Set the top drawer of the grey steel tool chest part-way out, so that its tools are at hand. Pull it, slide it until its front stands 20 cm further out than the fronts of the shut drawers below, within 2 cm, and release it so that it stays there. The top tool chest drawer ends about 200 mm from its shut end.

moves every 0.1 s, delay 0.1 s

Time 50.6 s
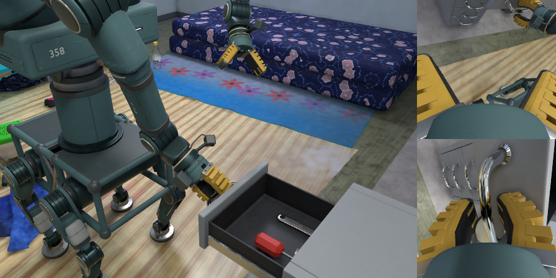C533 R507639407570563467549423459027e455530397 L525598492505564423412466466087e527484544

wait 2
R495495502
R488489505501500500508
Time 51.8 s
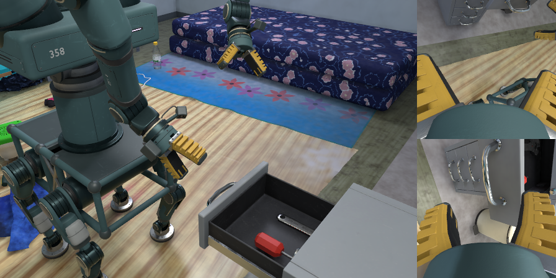C533 R489623416570563468549424458078e453517393 L525598492505564423412466466087e527484544

hold
hold
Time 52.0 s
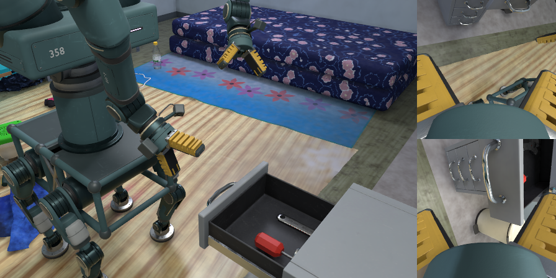C533 R489623416570563467549424458087e453517393 L525598492505564423412466466087e527484544

hold
hold
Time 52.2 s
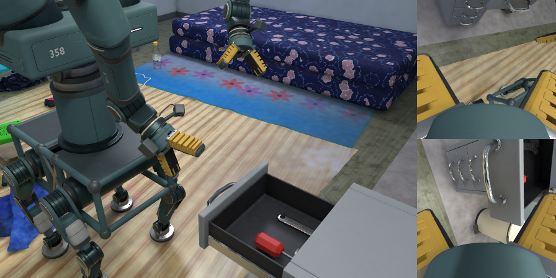C533 R489623416570563467549424458087e453517393 L525598492505564423412466466087e527484544

hold
hold
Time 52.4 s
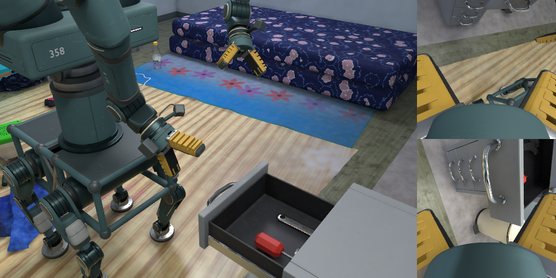C533 R489623416570563467549424458087e453517393 L525598492505564423412466466087e527484544

hold
hold
